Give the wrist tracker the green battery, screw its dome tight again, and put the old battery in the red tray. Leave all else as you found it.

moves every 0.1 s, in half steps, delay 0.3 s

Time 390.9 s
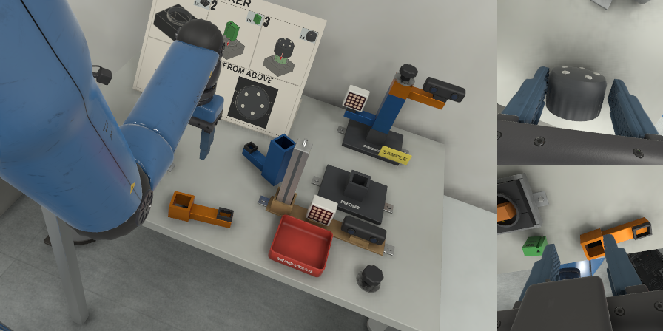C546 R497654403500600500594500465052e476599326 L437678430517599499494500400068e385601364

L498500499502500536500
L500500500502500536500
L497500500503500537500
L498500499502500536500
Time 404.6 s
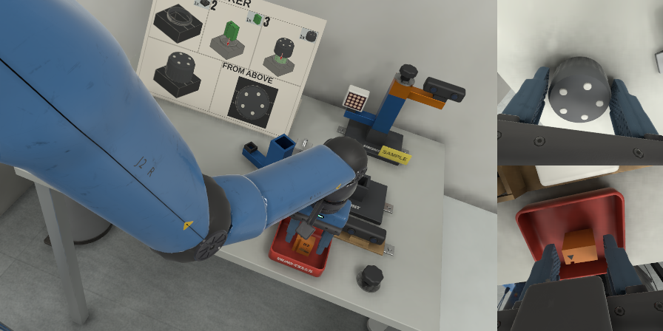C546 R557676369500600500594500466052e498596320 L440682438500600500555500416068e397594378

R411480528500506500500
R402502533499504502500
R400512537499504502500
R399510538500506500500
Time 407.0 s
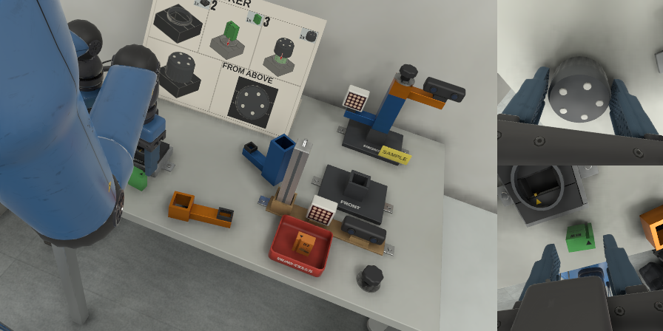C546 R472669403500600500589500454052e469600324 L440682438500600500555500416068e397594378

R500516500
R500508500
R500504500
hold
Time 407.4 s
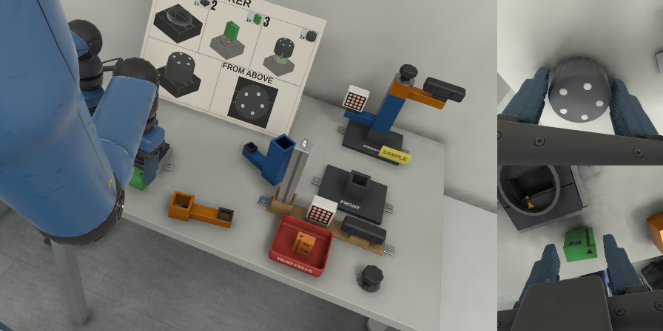C546 R471675402500600499588500453052e469600324 L440682438500600500555500416068e397594378

hold
hold
R501498498500500500460
R501498498500500500460
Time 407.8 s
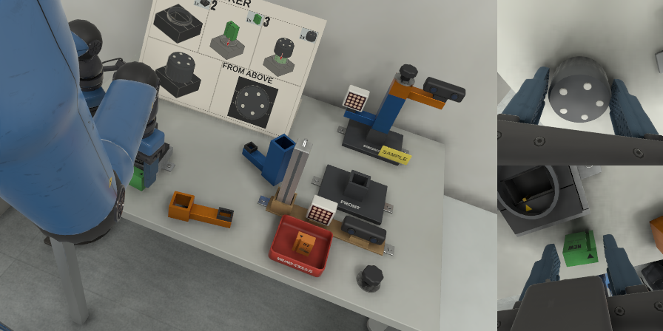C546 R471677402500600500588500453052e469599325 L440682438500600500555500416068e397594378

R498500499500500500460
hold
hold
R500500500500500500464
hold
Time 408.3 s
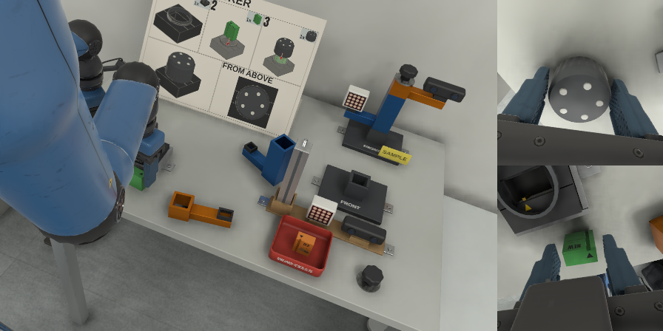C546 R471677402500600500588500453044e469600325 L440682438500600500555500416068e397594378

hold
R500486500500496500500
R500462500500490500500
R499452502500470500500
R498460503500438500500
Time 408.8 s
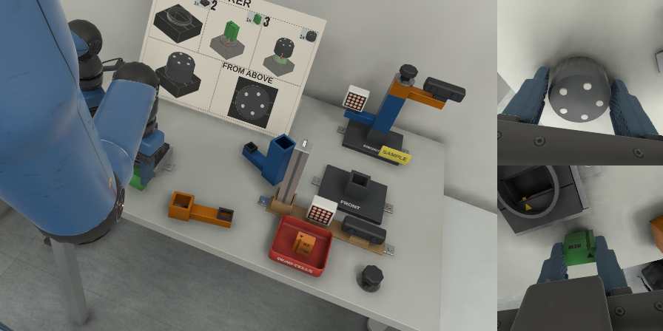C546 R471676402500600499589500454034e469600325 L440682438500600500555500416068e397594378

R495472504500418500500
R495480507500414500500
R497484508500414500500
R499484509500414500500
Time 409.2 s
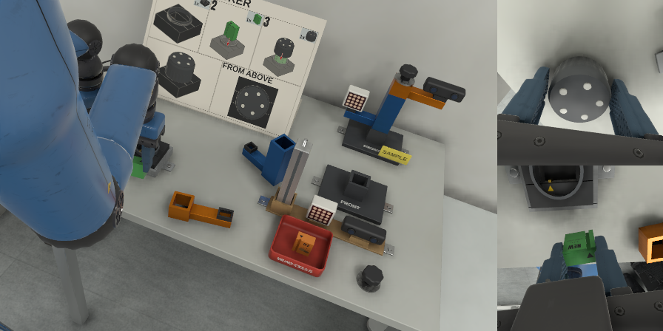C546 R471668403500600500599500486034e469600323 L440682438500600500555500416068e397594378

R499484512500412500500
R500486514500412500500
R501488516500414500500
R503488520500414500500
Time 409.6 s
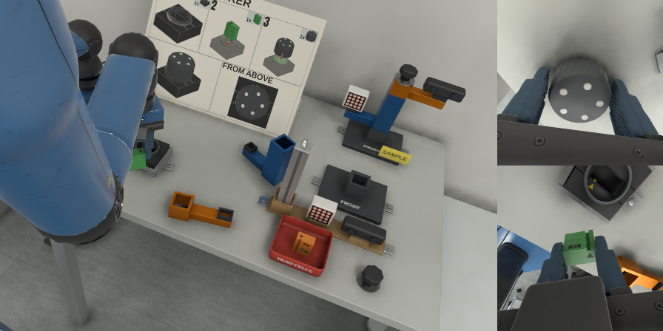C546 R470664405500600500586500551034e468600325 L440682438500600500555500416068e397594378

R504492522503412500500
R504496522503412500500
R505496523500414500500
R506496526500414500500
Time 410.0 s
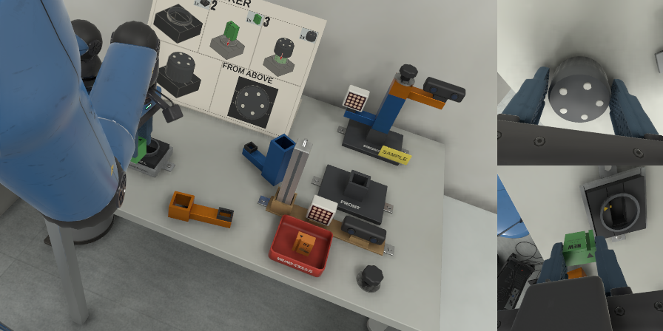C546 R471661409500600500535500594034e468598328 L440682438500600500555500416068e397594378

R505496528500414500500
R503496527501412498500
R505496528501412498500
R506498526500412500500
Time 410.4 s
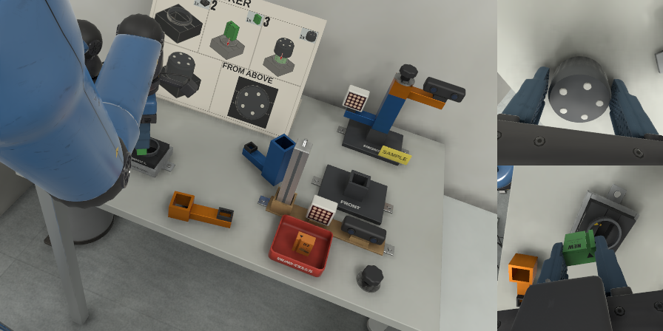C546 R472661414500600500469500595034e469596334 L440682438500600500555500416068e397594378

R505504523500424500500
R502514518500442500500
R502520511500462500500
R500520503
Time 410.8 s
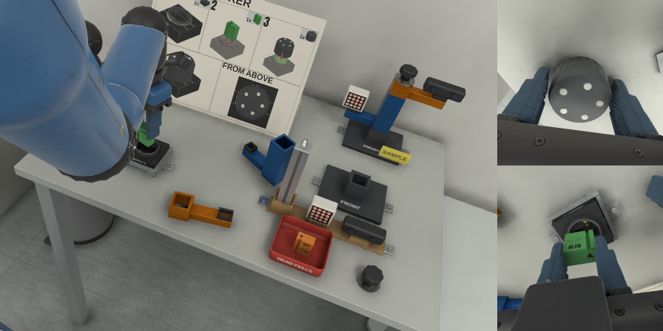C546 R473661420500600500417500555034e469592340 L440682438500600500555500416068e397594378

R500514500
hold
hold
R500498500500498500500
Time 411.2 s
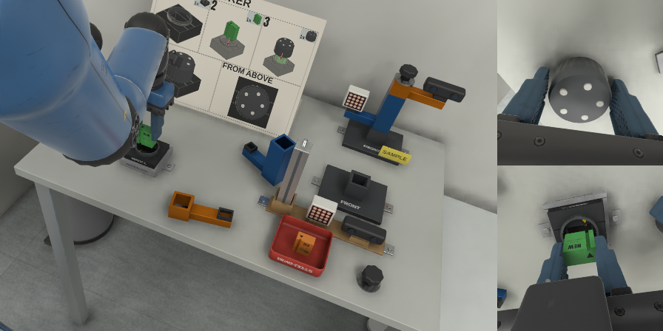C546 R473665422500600500406500535034e470590344 L440682439500600500555500416068e397594378

hold
R500500500
R501502498
R503504500
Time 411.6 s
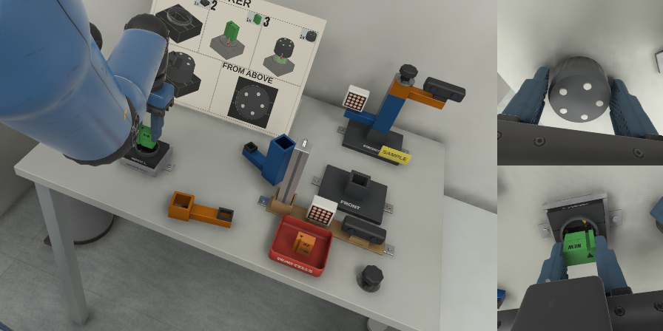C546 R473665422500600500406500534034e470590344 L440682438500600500555500416068e397594378

R503506500
R501506498
R500508497
R500510500
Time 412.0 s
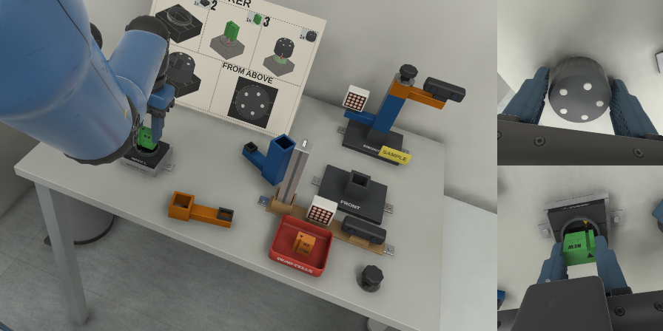C546 R473666422500600500406500534034e470589344 L440682438500600500555500416068e397594378

R499508502
R500508500
R500510497
R500508500
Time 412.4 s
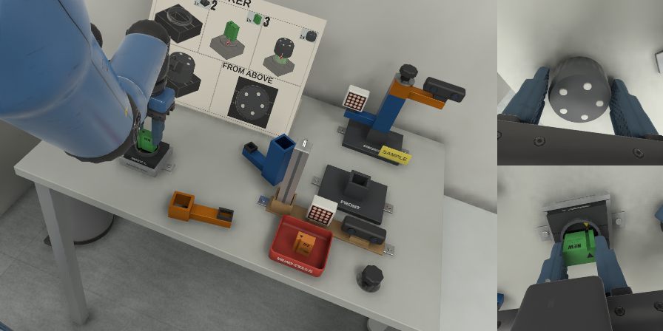C546 R474668422500600500406500534034e470589345 L440682438500600500555500416068e397594378

R500510500
R500510500
R500508500
R500508500
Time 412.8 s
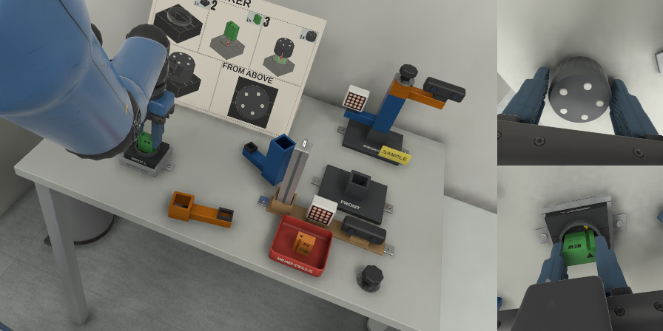C546 R473670422500600500406500534034e470589346 L440682438500600500555500416068e397594378

R500508500
R500508500
R500506500
R500500500
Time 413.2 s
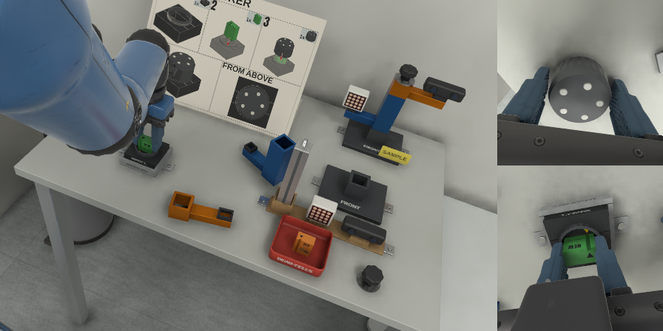C546 R473673422500600500406500534034e470588347 L440682438500600500555500416068e397594378

hold
hold
hold
hold
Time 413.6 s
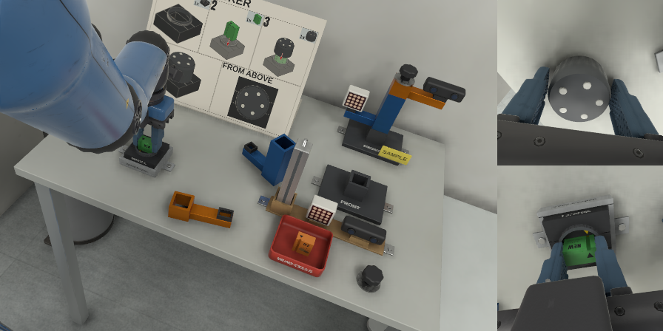C546 R473673422500600500406500534034e470587347 L440682438500600500555500416068e397594378

hold
R500500500500500500516 L500500500500500500460
L500500500500500500460
L500500500500500500460
hold
L500498500500500500460
L500498500500500500490
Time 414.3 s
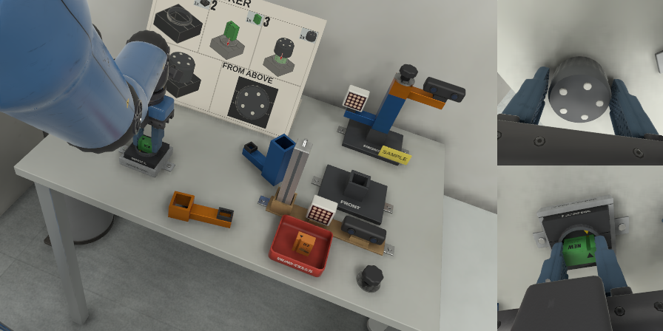C546 R473673422500600500406500534034e470587347 L440682438500600500555500416068e397594378

L500500500500500500490
L500500500500500500490
R501496498
R500478497
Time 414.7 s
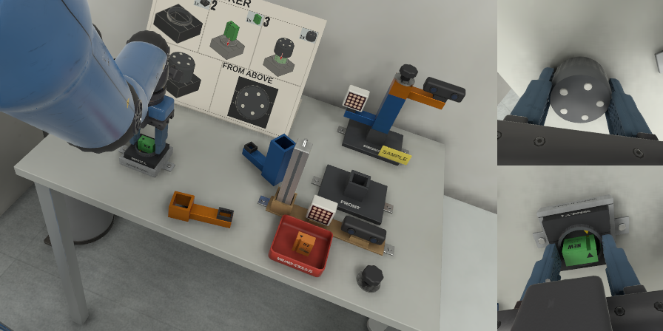C546 R473673422500600500406500534050e470587347 L440682438500600500555500416058e397594378

R502456497 L500498500
R521452481502506501500 L501478498
R545464458500514500500 L505454496
R562486441500518500500 L526446484500504500500
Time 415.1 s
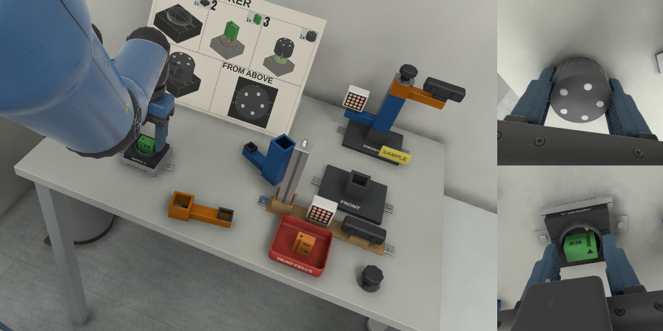C546 R474670422500600500406500534050e470588346 L440682439500600500555500416058e397594378

R569506434500518500500 L553448474500508500500
R573508432500518500500 L570456467499508502500
R575500433500518500500 L578462463499508502500
R574498435500518500500 L581468459500508500500
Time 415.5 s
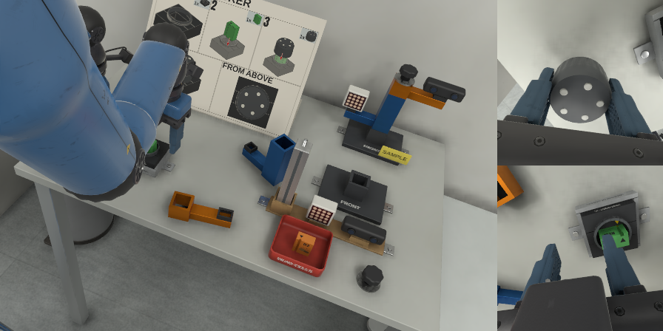C546 R484664413500600501410499544050e473595335 L444673436500600500553500415058e396596375

R571498435498520499500 L579474458498506499500
R560498444498516499500 L567486464498504499500
R546498457498512499500 L553498471500504500500
R531498470498508499500 L536504481
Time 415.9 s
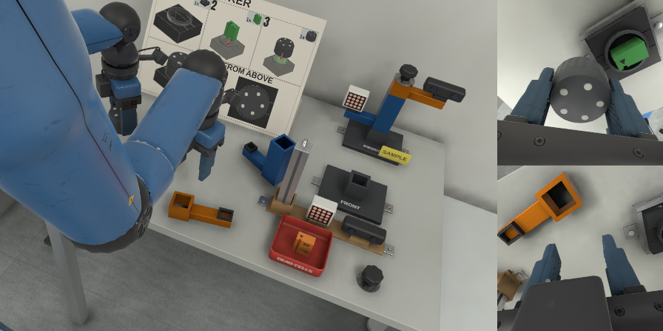C546 R501664398499600501417499556050e476600323 L462665428499600500548501412058e403593374

R517500483500504500500 L524504490
R509500491500502500500 L511502495
hold
hold
